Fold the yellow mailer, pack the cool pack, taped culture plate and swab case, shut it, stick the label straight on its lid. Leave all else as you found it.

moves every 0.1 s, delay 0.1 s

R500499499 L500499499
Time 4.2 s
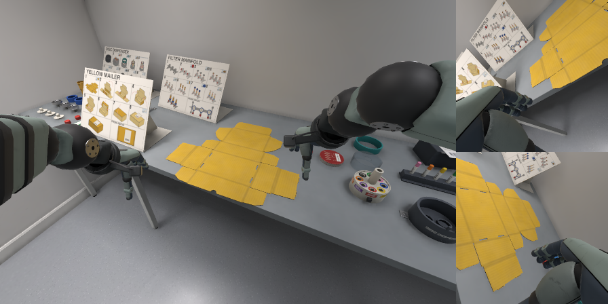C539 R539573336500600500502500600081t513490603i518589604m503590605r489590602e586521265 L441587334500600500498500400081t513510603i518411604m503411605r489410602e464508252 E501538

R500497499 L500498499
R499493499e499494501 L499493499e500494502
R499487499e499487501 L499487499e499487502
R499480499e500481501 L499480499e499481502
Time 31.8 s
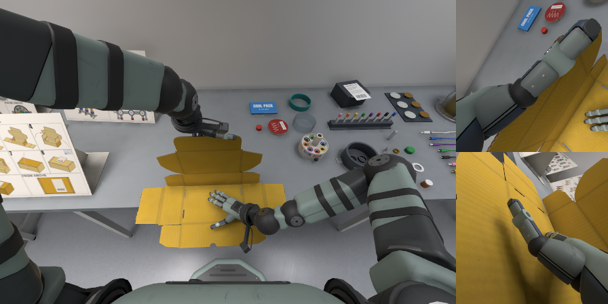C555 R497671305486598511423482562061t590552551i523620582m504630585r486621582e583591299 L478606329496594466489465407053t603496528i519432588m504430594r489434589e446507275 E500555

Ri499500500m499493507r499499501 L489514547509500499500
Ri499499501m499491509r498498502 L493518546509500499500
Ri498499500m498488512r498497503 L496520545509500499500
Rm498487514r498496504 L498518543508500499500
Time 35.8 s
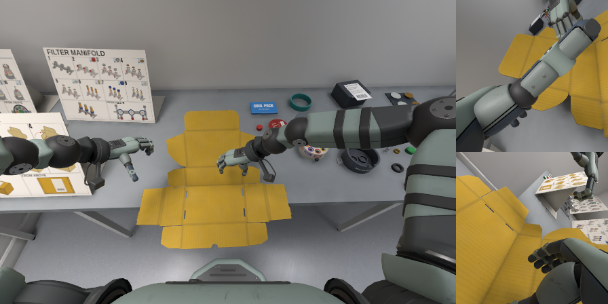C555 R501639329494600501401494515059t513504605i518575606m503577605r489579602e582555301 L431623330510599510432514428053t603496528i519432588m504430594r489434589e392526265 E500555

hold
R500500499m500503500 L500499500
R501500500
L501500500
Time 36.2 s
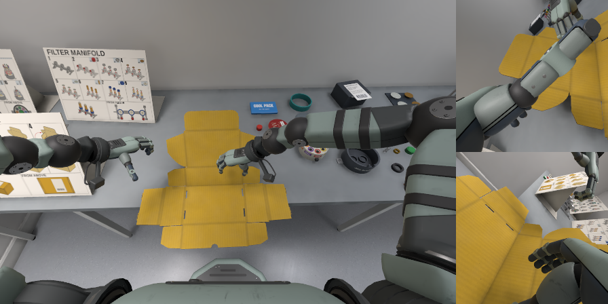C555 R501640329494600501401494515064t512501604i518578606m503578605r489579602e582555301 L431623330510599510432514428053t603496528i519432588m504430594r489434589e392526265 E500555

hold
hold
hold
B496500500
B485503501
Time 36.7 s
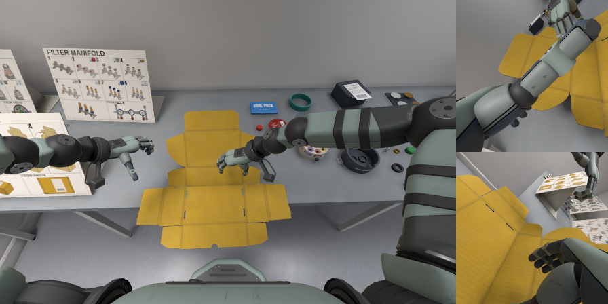C555 R501640330494600501401494515065t512500604i518578606m503578605r489579602e582555301 L431623330509599510432514428053t603496528i519432588m504430594r489434589e392526265 E500555

B470507502
B456511503
R498496493501500499500 B447514503
B442515504
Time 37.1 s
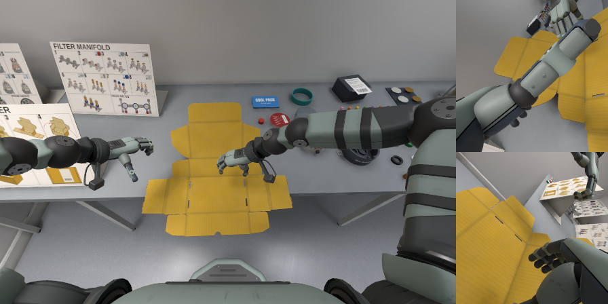C555 R501640328494600501401494515065t512500604i518578606m503578605r489579602e583554302 L431623329509599510432514428053t603496528i519432588m504430594r489434589e392526266 E500555

B443514504
R501502502 B451512503
B463509502
B478506501
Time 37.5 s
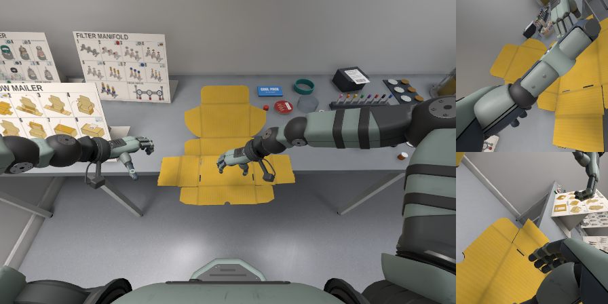C555 R502639331495600501401495515065t512500604i518578606m503578605r489579602e583555305 L432623331510599511432514428053t603496528i519432588m504430594r489434589e393526269 E500555

hold
hold
hold
hold
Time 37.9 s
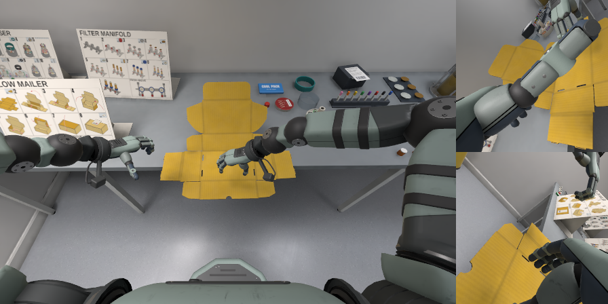C555 R501640330495600501401495515065t512500604i518578606m503578605r489579602e582555301 L432623331509599510432514428053t603496528i519432588m504430594r489434589e393526266 E500555

hold
hold
hold
hold
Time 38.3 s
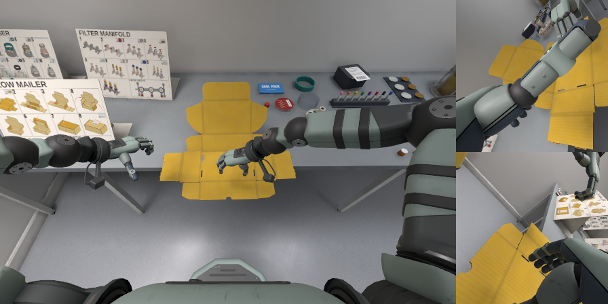C555 R501639330495600501401495515065t512500604i518578606m503578605r489579602e582555302 L431623330509599510432514428053t603496528i519432588m504430594r489434589e392526266 E500555

hold
hold
Lt500502500i499505503m500505503r500504502
Lt501496502i499507504m500502504r501504504
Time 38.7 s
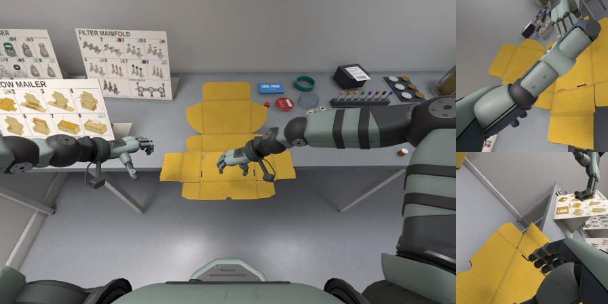C555 R501640329495600501401495515065t512500604i518578606m503578605r489579602e582555301 L431623330509599510432514428053t603496528i519432588m504430594r489434589e392526265 E500555

Lt501488506i499507504m500494503r501501504
Lt498480509i499499503m500484502r500489503
Lt495475511i501486502m500484501r499485502
Lt489469515i501485502m500484499r499485501
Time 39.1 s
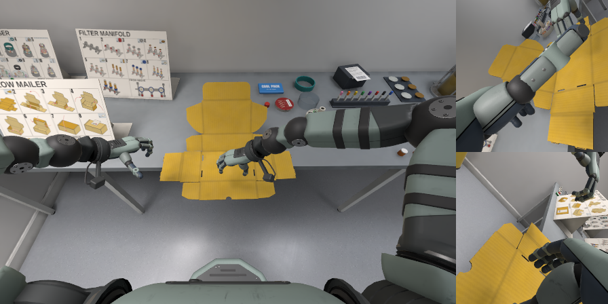C555 R501640330495600501401495515065t512500604i518578606m503578605r489579602e582555301 L431623330509599510432514428040t603482535i518437593m504421598r489431594e392526265 E500555

Lt488472514i501485501m500484498r499484499
Lt490479510i501485499m500486498r499484498
Li501485498m500490499r499486497
Lt497495502i501485496m500492499r499489498
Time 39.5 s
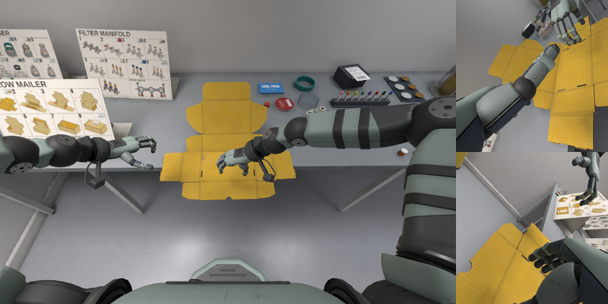C555 R501640329495600501401495515065t512500604i518578606m503578605r489579602e582555301 L431623330509599510432514428029t591451550i519416594m504403597r488411594e392526265 E500555

Li501488497m500494500r499492499
Li501491498m500494500r499494500
R501500502 L502501497i501494499m500494500r499494499
R502504518500498499500 L508513488501502499500i501494499m500494499r500494499
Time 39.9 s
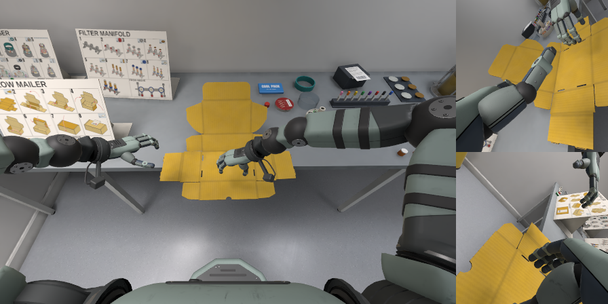C555 R501640330495600501401495515065t512500604i518578606m503578605r489579602e582555301 L431623330509599510432514428038t589448551i521401591m504394596r487400592e392526265 E500555

R503509535500495499500 L515526478501504498500i500495499m500494499r500494499
R502512546500493499500 L519533473501506498500i500495499m500494498r500495499
R502513546500493499500 L520533473502506498500i500495499m500494498r499495498
R503515542500494498500 L520533472501507497500t501501500i500495498m500494498r499494498
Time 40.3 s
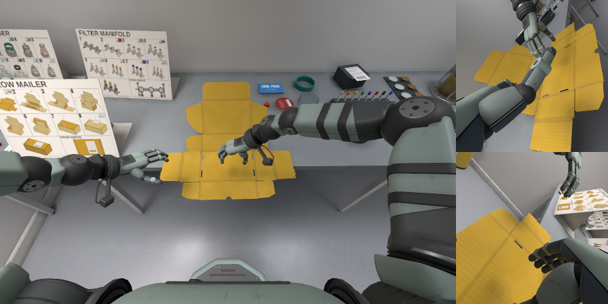C555 R502644344496600500400496508065t512500604i518578606m503578605r489579602e575558305 L437634322512599511428516433045t589448551i521395590m504386595r487393591e389532268 E500555

R503519536501496499500 L519533471500508496500i500495498m500495498r500495498
R502527522501498499500 L519533472500508495500i501495498m500495497r500495497
R502535510 L520533472501508495500i501496498m500495496r500495496
R501530502 L520532472501506496500i501496497m500495497r499495497
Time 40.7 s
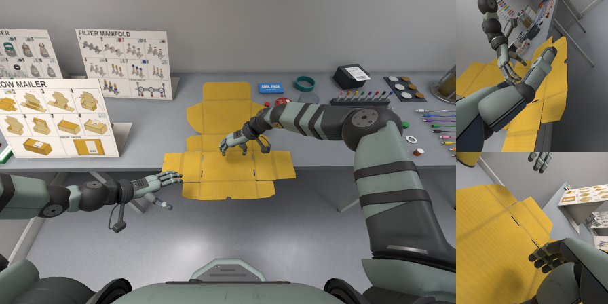C555 R503653357498600500400498503065t512500604i518578606m503578605r489579602e564566309 L446648310519598510422521441052t590449552i522388587m504379592r486386588e385546273 E500555

R502523499 L521532472502505497500i500496497m500496497r500496498
R501516499 L524530472503504498500i500496498m500496498r500497498
R501513499 L527528473503503498500i500497498m500496497r500497497
R502513498500499500500 L530528473502502499500i500497497
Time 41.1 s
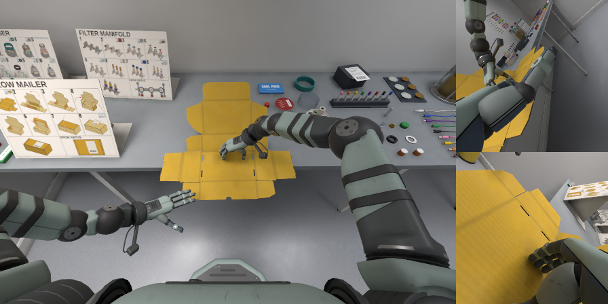C555 R502661358498600501400498503066t513499604i518578606m504577605r489579602e561574310 L454661300523597512419526447058t590449552i522383584m503373587r486381584e383563279 E500555

Rt499502501m499502501 L529526477502501500500i500497497
L520517486
Rm499503501
Rt498503501m499504501
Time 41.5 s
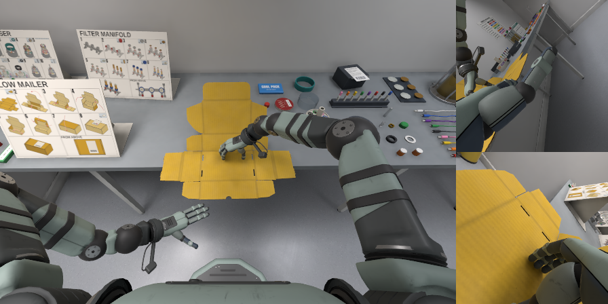C555 R502661359499600501400499502066t514498604i518578606m504576605r489579602e559575311 L464670293524596514419527449061t590449552i522379581m503371586r485379582e387580285 E500555

Rt498504501i500501500
Rm499505501
Rt497505500i500502499m499506501
Rt498502500i500501500m499504501 L501500501
Rt499506500i500497500m500501500 L501500502
Rt499511501i500493501m500499501
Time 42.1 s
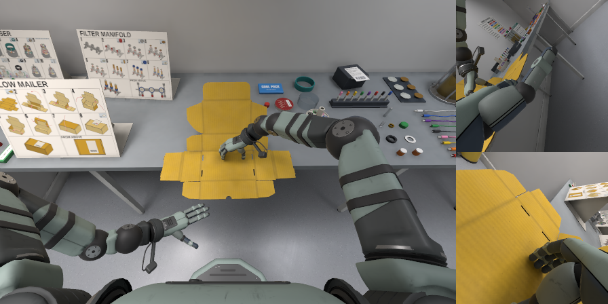C555 R502661359499600501400499502067t514498605i518579605m504576605r489579602e559574311 L464670293524596514419528449061t590449552i522379581m503371586r485379582e387580285 E500555

Rt499509501i500495501
Rt499507501i500497500m500501501
Rt499506501i500498500
Rt499504501i500499500 L502508501
L506524502500499501500
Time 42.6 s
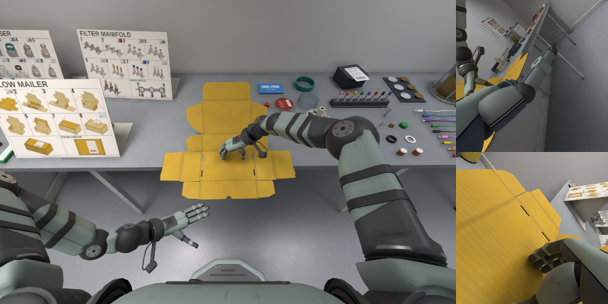C555 R502661359499600501400499502066t514498604i518577605m504576605r489579602e559575311 L464670293524596513419527449061t590449552i522379581m503371586r485379582e388580285 E500555

Rt498503500m499502500 L511536505500499502500
L516536512
Rt499505500i500499500 L520526519
Rt499504501 L522514525
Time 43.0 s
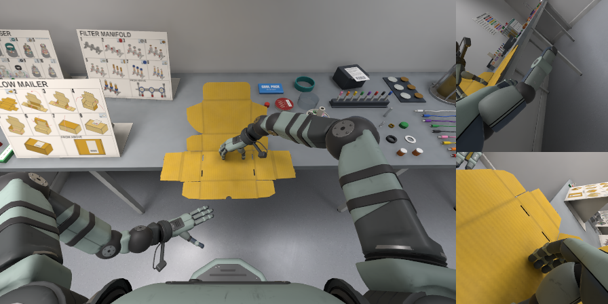C555 R502661359499600501400499502066t514498604i518577605m504576605r489579602e559575311 L467682295522597514419526448061t590449551i522379581m503371586r485379582e395590290 E500555

Ri500499500m500501501 L519500524
Ri500499500 L514486519
Rt498503500i500501500m500502501 L508476511
L506470505500500501500
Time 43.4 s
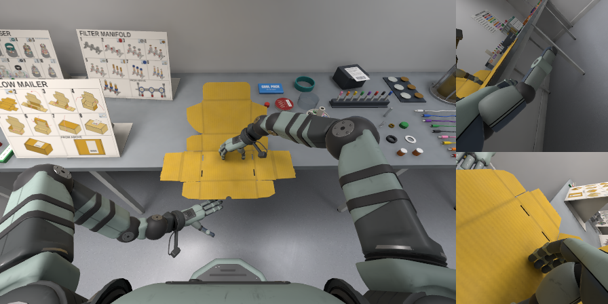C555 R502661359499600501400499502066t514498605i518577605m504576605r489579602e559574311 L475683304522596514419526448061t590449551i522379581m503371586r485379582e402591295 E500555

R504513497 L505466504e492474500
L506464506499500502500r499498498
L505464511498500503500r499496496
L503466517498500504500r498495494
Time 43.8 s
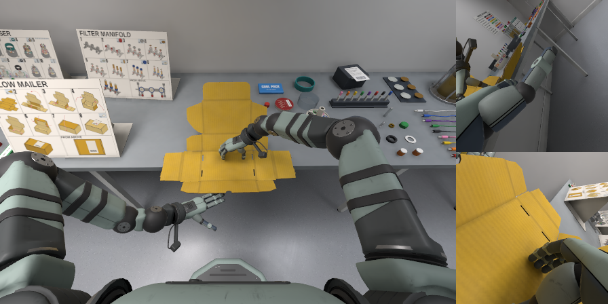C555 R502661359499600501400499502067t514498604i518578605m504577605r489579602e560574311 L477671306521597513418525448061t590449551i522379581m503371586r486380584e399580296 E500555

L501472524497500505500r498496494
L500478532497500505500r496494492
L500487537498499504500r494495494
L500497539499499502500r492496494
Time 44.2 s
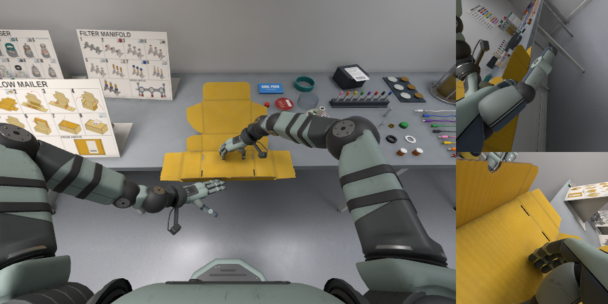C555 R502661359499600501400498502067t514498604i518578605m504577605r489579602e559575311 L477659314514599509416517448061t590449551i522379581m503371586r488380585e403563299 E500555

L499508537499499501500r490496493
L499517534r489497493
L499513518500499501500
L500496494r494502500e493499496
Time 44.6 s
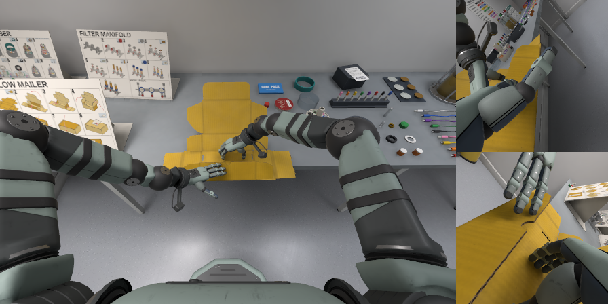C555 R502661359499600501400499502067t514498604i518578605m504577605r489579602e559575311 L477661328512599508416515447061t590449551i522379581m503371586r483375578e408561302 E500555

L500486475500498500500r497506508e487492491
L501490462500499498500r501504507e484498490
L497501458501499497500r506504507e480512489
L489511460501500496500r512504507
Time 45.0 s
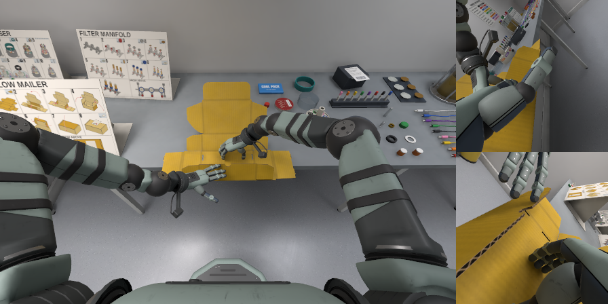C555 R502661359499600501400498502067t514498604i518578605m503577605r489579602e559574311 L477657321514599510417517447061t590449551i522379581m503371586r479375576e404560300 E500555

L479513466501502496500r514509511
L471506474500504495500r510513514
L466495484499504496500r500509509
L464488496499502499500r494500500
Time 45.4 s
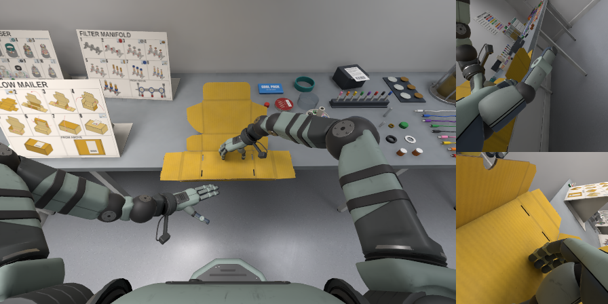C555 R502661359499600501400499502067t514498604i518578605m503577605r489579602e559575311 L470660307521597512417524450061t590449551i522379581m504371586r493381585e392568291 E500555

L463487505499499502500r492495495
L463487511499498504500r494495495
L462488514499498505500r497497497
L461489516499499504500e491479477
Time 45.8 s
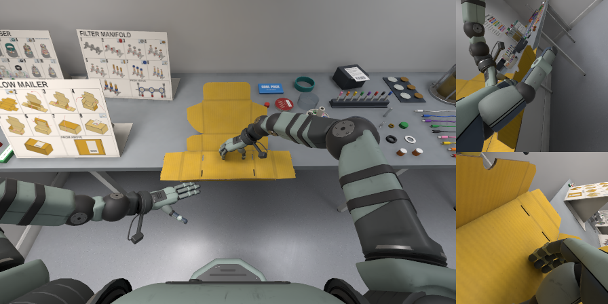C555 R502661359499600501400499502067t514498604i518578605m503577605r489579602e560575311 L454655308520597511417523450061t590449551i522379581m504371586r487380584e383559278 E500555

L461490518499500503500r499499499e494484481
L464491521498501502500e497487487
L468493524498502502500
L472495529499503502500
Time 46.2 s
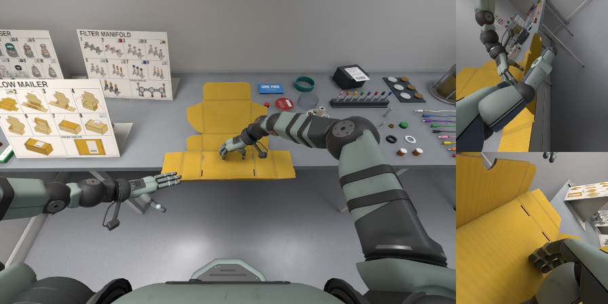C555 R502661359499600501400498502067t514498604i518578605m503577605r489579602e560575311 L438651315516598510416519449061t590449551i522379581m504371586r485378582e380552270 E500555

L477497532499503502500
L481499537499504501500
L485501541499504501500
L488502543500504502500
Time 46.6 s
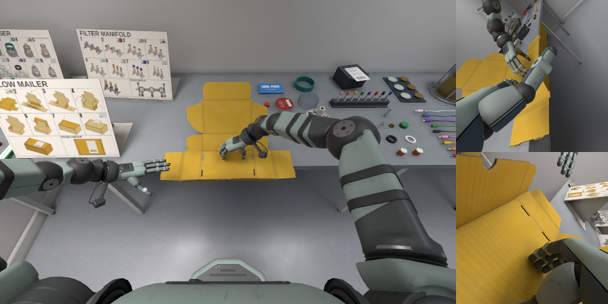C555 R502661359499600501400499502067t514498604i518578605m503577605r489579602e560574311 L427649328514599508413516453061t590449551i522379581m504371586r485378582e383551275 E500555

L492503544500504502500
L499505543500504501500
L506508542500504501500
L513509542500504501500
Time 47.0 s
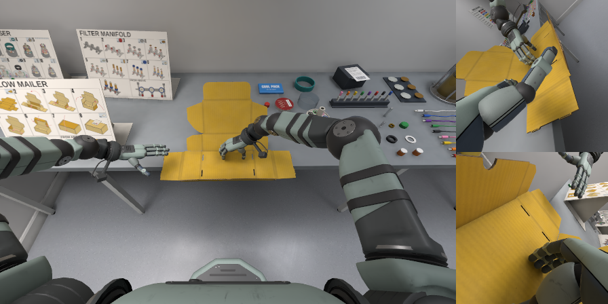C555 R502661359499600501400499502067t514498604i518578605m503577605r489579602e560574311 L424651345513599506410514458061t590449551i522379581m504371586r485378582e390556286 E500555

L513508533
L509505518
hold
hold
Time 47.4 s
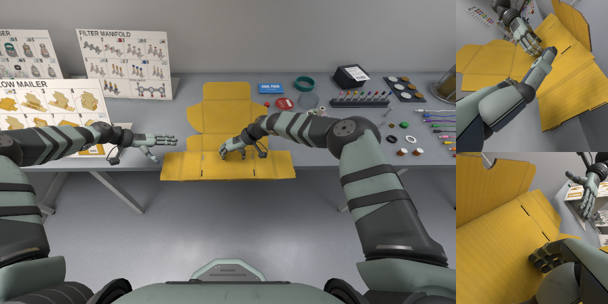C555 R502661359499600501400499502067t515498604i518578605m504577605r489579602e560574310 L428654358513599505409514462061t590449551i522379581m504371586r485378582e397564294 E500555

L500500500
L501504509
L503512525500499500500
L506520535
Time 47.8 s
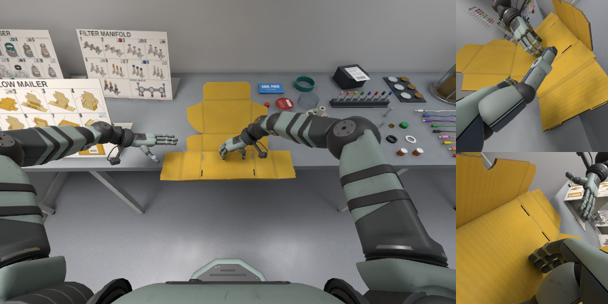C555 R502661359499600502400499502067t514498604i518578605m503577605r489579602e560574311 L428655361513599505409514461061t590449551i522379581m504371586r485378582e400569297 E500555

L509525535500501500500
L514526528501502501500
L522525520502502502500
L525518511502503502500
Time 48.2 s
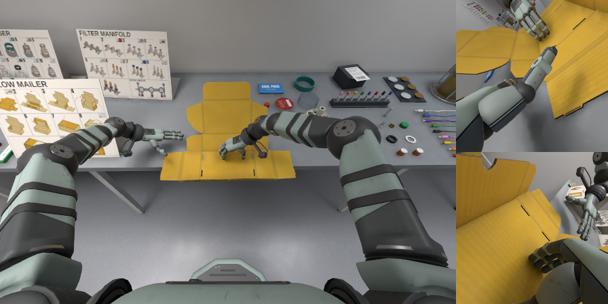C555 R502661359499600501400499502067t514498604i518578605m504577605r489579602e560574310 L431664372513599505408514462061t590449551i522379581m504371586r485378582e409585302 E500555

L519506496501507500500
L509496483499510499500
L501489472499510499500
L501485468499509500500i501500501
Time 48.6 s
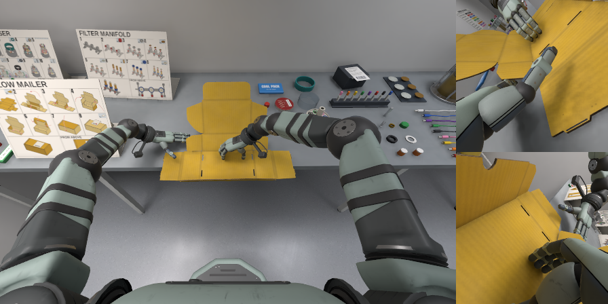C555 R502661359499600501400499502067t514498604i518578605m504577605r489579602e559574310 L438667371513599505405514471061t590449551i522379581m504371586r485378582e414589303 E500555

L509480473500511500500i502500500
L520478481500513500500i503500500e496470501
L530484486500510500500i504499498e503477503
L535492488499505500500i505495494
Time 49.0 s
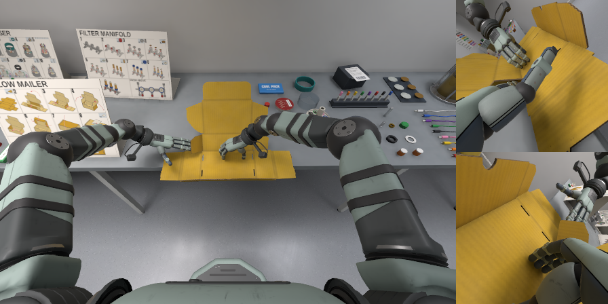C555 R502661359499600501400498502067t514498604i518578605m504577605r489579602e560574311 L442660361513599503402514486060t590449551i522381584m504371586r485378582e409574303 E500555

L538502489i501495494m502499498
L537509493500501500500i498497496m503497495
L534518499i497500499m503496494
L528520503i498502502
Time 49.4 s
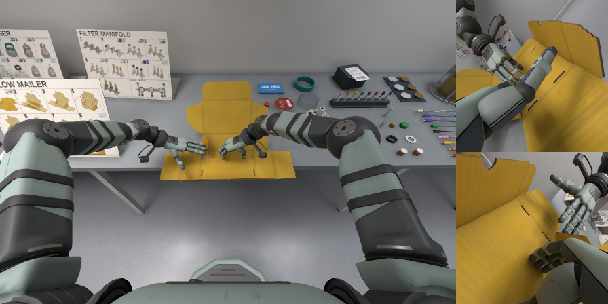C555 R502661359499600501400499502067t514498604i518578605m503577605r489579602e560574311 L457660356514599502401514490062t590449551i525377579m504371585r485378582e413569305 E500555

L516514503m499500501
L501502501m498502503r501500500
L484489498m498503504r501501501
L472481495500499500500
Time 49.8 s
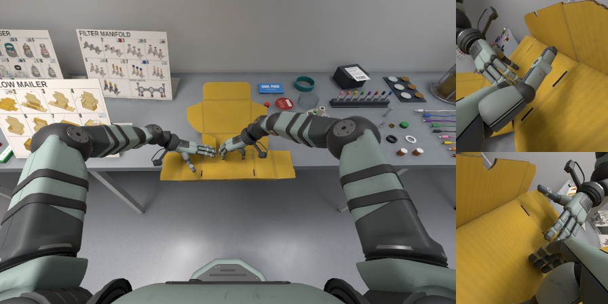C555 R502661359499600501400499502067t514498604i518578605m504577605r489579602e559574310 L463665357514599502401514491062t590449551i523379581m505369583r485378581e417573307 E500555

L464482493500497500500r499501501
L462488490499495500500
L464493487499494500500r499500500
L467496482500493500500
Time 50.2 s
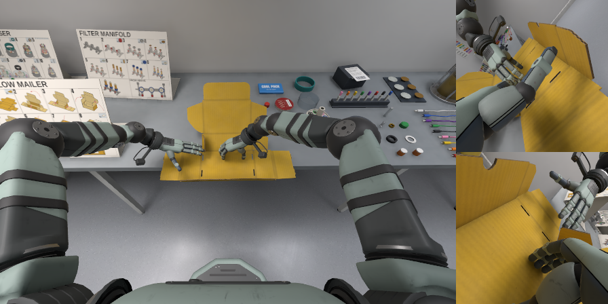C555 R502661359499600501400499502067t514498604i518578605m503577605r489579602e560574311 L450658354514599502402514487061t590449551i523379581m504371585r485379582e408566302 E500555

L472498474500492500500
L478500468500492500500e474486478
L481501464500493500500
L482502463499493500500
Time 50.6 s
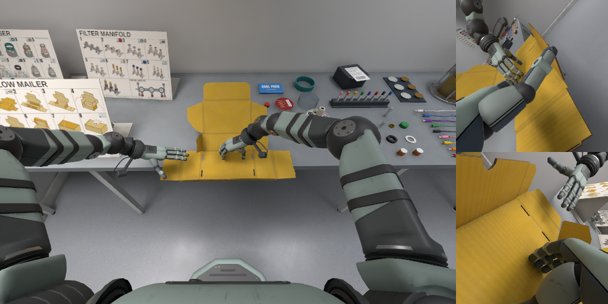C555 R502661359499600501400498502067t514498604i518578605m504577605r489579602e560574311 L438657344514599504404514476061t590449551i523379581m504371585r485379582e398560294 E500555

L482502462499492500500
L485502466500493500500
L492501480
L498500495
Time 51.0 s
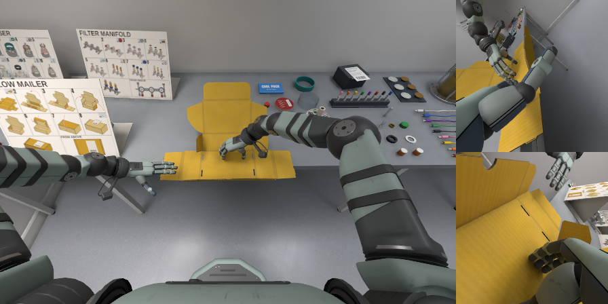C555 R502661359499600501400499502067t514498604i518578605m503577605r489579602e560574311 L430658329514599505407515466061t590449551i523379581m504371585r485379582e389555284 E500555

L501500501499500501500
L501500501
hold
L501501495
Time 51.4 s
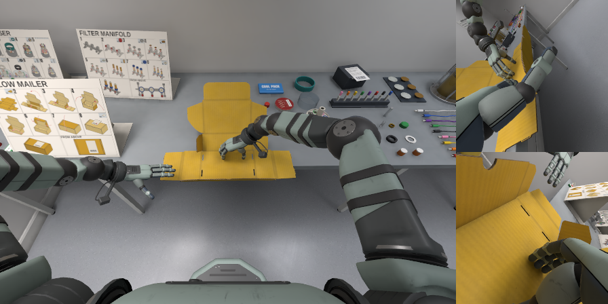C555 R502661359499600501400498502067t514498604i518578605m503577605r489579602e560574311 L429658327513599505407514465061t590449551i523379581m504371585r485379582e388555283 E500555

L503506480500498500500
L505511466500496500500
L507513459500496500500e486506483
L510513463500496500500
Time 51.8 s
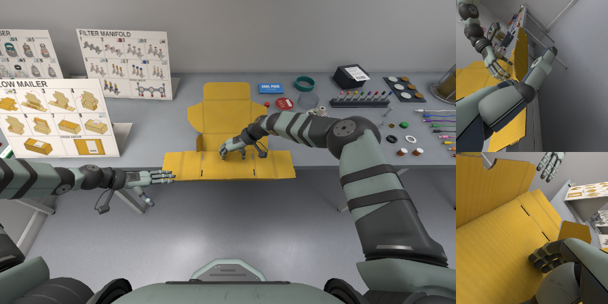C555 R502661359499600501400499502067t514498604i518578605m504577605r489579602e560574311 L430660320513599506408514463061t590449551i523379581m504371585r485379582e386555281 E500555

L518513476
L526511493
L529507509500502500500
L525502520500504500500
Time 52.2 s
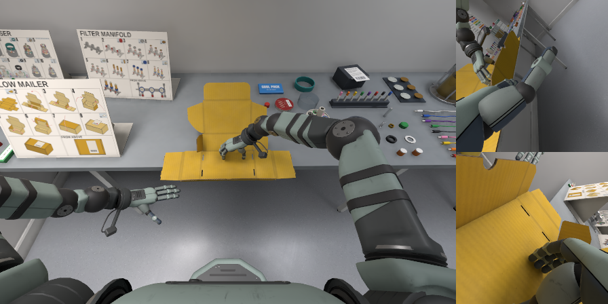C555 R503661359499600502400498502067t514498604i518578605m503577605r489579602e560575311 L437665310512599506410514460061t590449551i523379581m504371585r485379582e384559280 E500555

L515496528500506500500
L507491532500508500500
L504488534500509500500r500499499
L506487534500510500500r499498498
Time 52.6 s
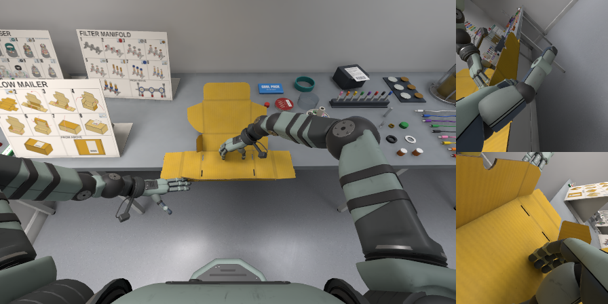C555 R502661359499600501400499502067t514498604i518578605m503577605r489579602e560574311 L443664320513599505407514467061t590449551i523379581m504371585r486379583e391559288 E500555

L509489535500510500500r498496496
L512492533500511500500r497496495
L518497529500512500500r498499498
L525501524500513500500m497497497r500501501
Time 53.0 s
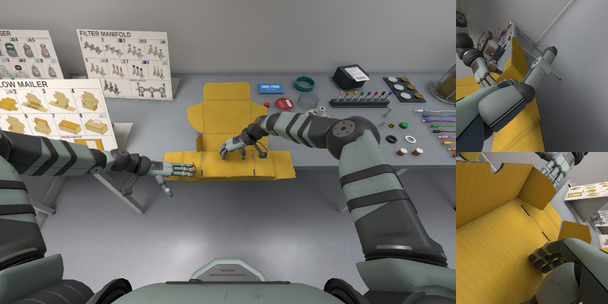C555 R502661359499600501400499502067t514498604i518578605m503577605r489579602e560574311 L447660333514599503403514482060t590449551i523379581m505373587r484376579e399558295 E500555

L530506517500512500500m496497496
L531511510500509500500m497497496r501498498
L530516499500507501500m500499499
L525516493500505501500m502501501
